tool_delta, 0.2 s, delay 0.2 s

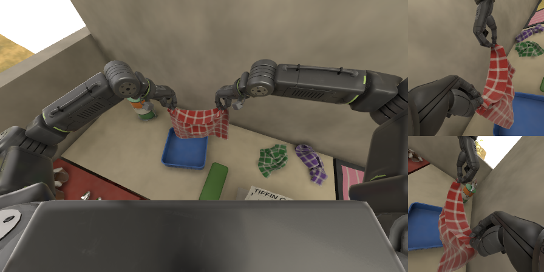R 73 407 361, 1 100 0, -71 1 70, 0, tips 13 38 102, 19 47 104, 6 46 103, -8 36 47, -18 35 43. L -131 408 362, 1 100 0, -71 1 -71, 0, tips 15 -46 99, 20 -45 104, 4 -45 103, -9 -36 47, -18 -35 43. Base. Head 0 60. Camera 1583, 0 87 50, 100 0 0

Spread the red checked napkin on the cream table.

R498499500500500500500t501515492i499492496m499493496r500500500l500500500 L501498500499500500500t504474480i496518491m499517490r500500500l500500500 B496508530 E501500
